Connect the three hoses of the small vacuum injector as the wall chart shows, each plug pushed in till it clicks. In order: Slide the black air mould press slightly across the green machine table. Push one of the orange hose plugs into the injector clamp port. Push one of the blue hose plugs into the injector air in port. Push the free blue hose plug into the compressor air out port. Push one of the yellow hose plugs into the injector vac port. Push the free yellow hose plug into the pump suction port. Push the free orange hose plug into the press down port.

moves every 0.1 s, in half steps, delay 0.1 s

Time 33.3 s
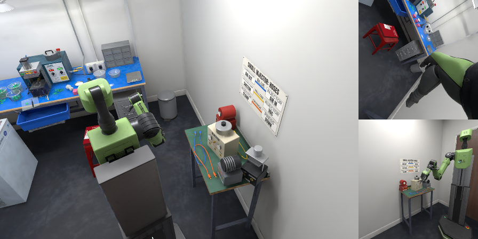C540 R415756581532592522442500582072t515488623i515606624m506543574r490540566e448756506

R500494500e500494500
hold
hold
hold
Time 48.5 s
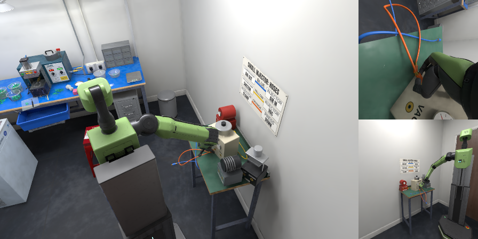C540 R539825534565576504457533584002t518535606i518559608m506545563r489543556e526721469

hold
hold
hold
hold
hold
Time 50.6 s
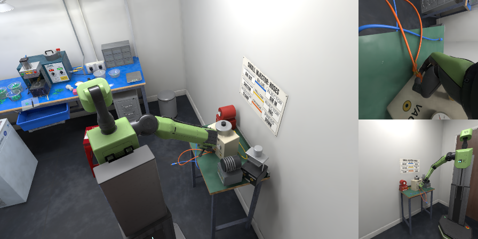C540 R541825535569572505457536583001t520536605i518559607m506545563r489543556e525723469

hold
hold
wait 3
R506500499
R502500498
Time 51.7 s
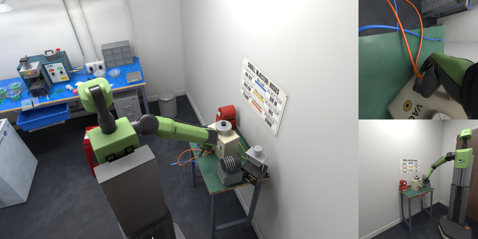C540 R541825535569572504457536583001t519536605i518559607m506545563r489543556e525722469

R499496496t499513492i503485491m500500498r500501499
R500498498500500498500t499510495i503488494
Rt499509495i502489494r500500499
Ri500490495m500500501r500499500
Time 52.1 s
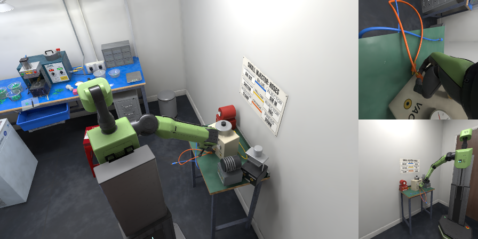C540 R540824534570572504458537583001t516536605i520559608m506545561r489544555e526721469

Rt501509496
Rt502512494i501487493r500500501
R500500500t503514493i503485491
Rt502510495i502489494
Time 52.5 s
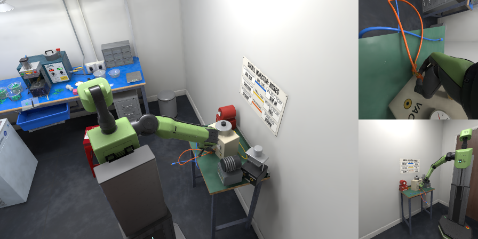C540 R540824534570571504458537583002t515535605i518559608m506545562r489543555e526721469

hold
hold
hold
hold
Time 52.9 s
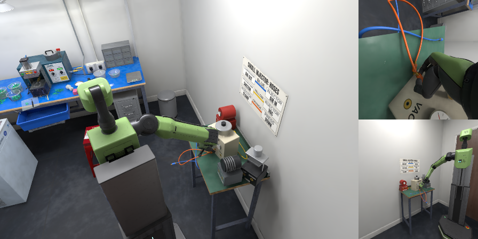C540 R540824534570571504458537583002t516535605i518559608m506545562r489544556e526721469

hold
hold
R502500500500500502500
R509500502
R513500503
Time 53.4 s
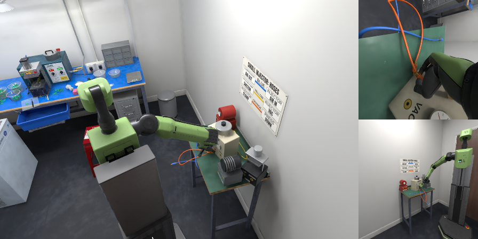C540 R540824534570572504458537583002t516535605i518559608m506545562r489544556e526721469

R511500504t501511495
Rt501513493i503487492
R509500502500500500500t501516492i503485491
Rt501518490i504483489
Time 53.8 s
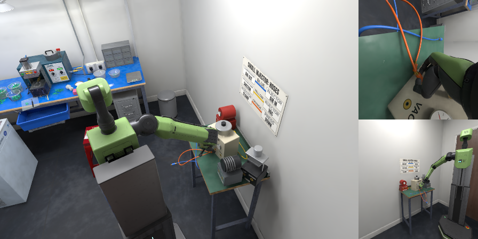C540 R541824534569572504457536583002t518535605i518559607m506545562r489544556e526721469

Rt501520489i504481488
Rt502522487i504479486
hold
hold
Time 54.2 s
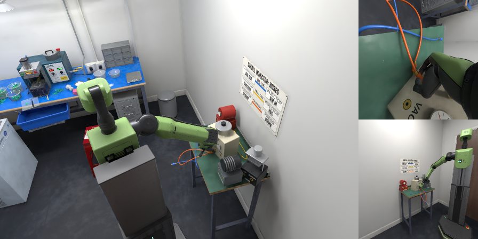C540 R541824535569572505457536583001t518536605i519559607m506545562r489544556e526721469

hold
hold
hold
hold
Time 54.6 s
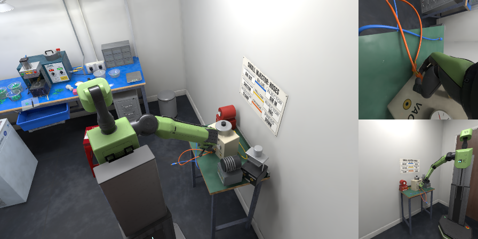C540 R541824535569572505457536583001t518536605i519559607m506545562r489544556e526721469

hold
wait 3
R505500497
R501500496
R499500496498500498500
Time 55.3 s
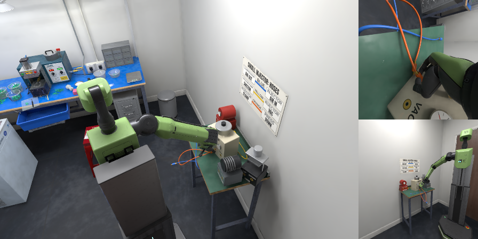C540 R541824535569572504457536583001t518536605i519559607m506545562r489544556e526721469

R495500495
R493502497t501517490i504482488
R496504501t500513493i503485491m500500499r500501499
R497506503t499509496i502489494r500500499
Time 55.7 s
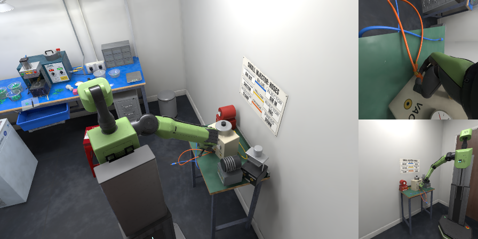C540 R541825534570572504457537583001t518536605i518559607m506545562r489544556e526722469

R497506503500500502500
Rm500500501
R498500500500500500500t501510495r500500501
hold
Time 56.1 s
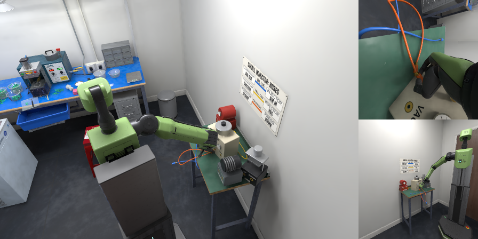C540 R540826534569572504457536583002t516535606i518559607m506545561r489544555e525723469

Rt501511494
Rt501510495i502490494
hold
Rt501511495i502489494
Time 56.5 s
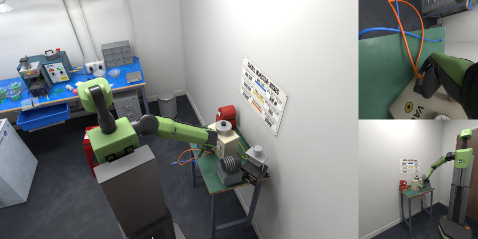C540 R540826534569572504457536583002t517535605i518559607m506545562r489544556e525723469

Rt501510495i502490494
hold
Rt501511495i502489494
hold
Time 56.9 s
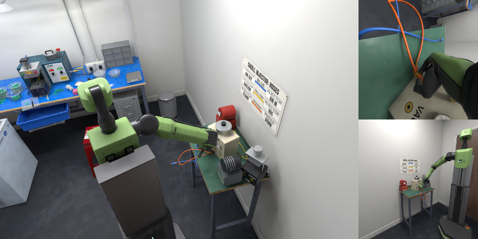C540 R540826534569572504457536583002t517535605i518559607m506545562r489544556e525723469

Rt501510495i502490494
hold
Rt501511495i502489494
Rt501510495i502490494
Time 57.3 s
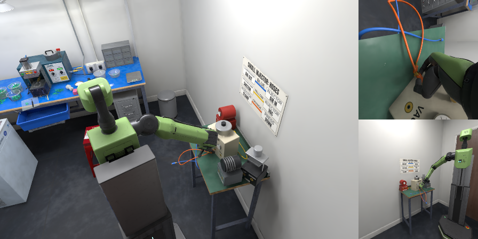C540 R540826534569572504457536583002t517535605i518559607m506545562r489544556e525723469

hold
hold
Rt501511495i502489494
Rt501510496i502490495
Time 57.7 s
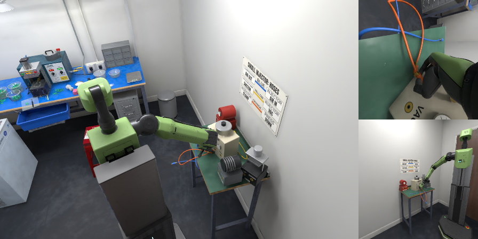C540 R540826534569572504457536583002t517535605i518559607m506545562r489544556e525723469

R502498500t501510495
R502498502i502489494
R507500503t501511495
R511500506502500502500t501510495i502490494
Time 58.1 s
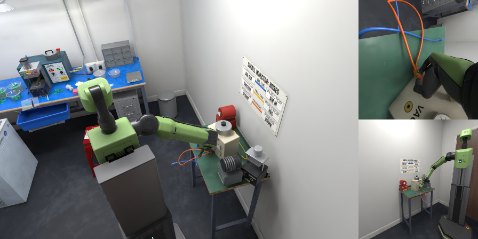C540 R540825535569572504457536583002t517535606i518559607m506545562r489544556e525723469

R509500504
Rt501511495i502489494
Rt501513493i503487492
Rt501516492i503485491
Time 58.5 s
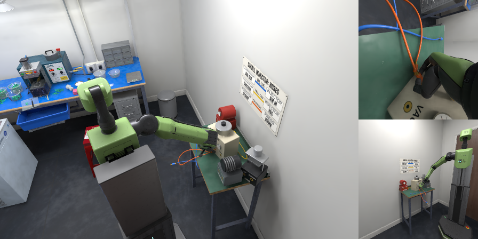C540 R541826535569573505457535583002t517535605i518559607m506545562r489544556e525723469

Rt502518490i504483489
Rt502520488i504481487
Rt502522486i504479485
hold
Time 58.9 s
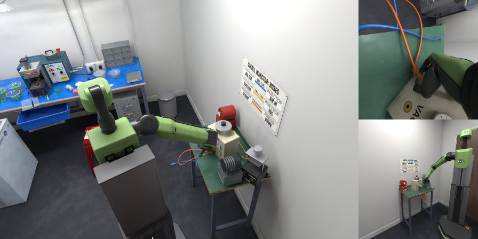C540 R541826535569573505457535583002t518535605i518559607m506545562r489544556e525723469

hold
R504496501501498506500
R507496503502494512500
R507494503501494516500
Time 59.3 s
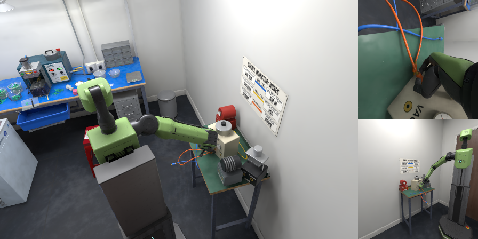C540 R541826535567574505456534583001t518536605i519559607m506545562r489544556e525723469

R506492501501494516500
R507492503501492516500
R509494502501492514500
hold
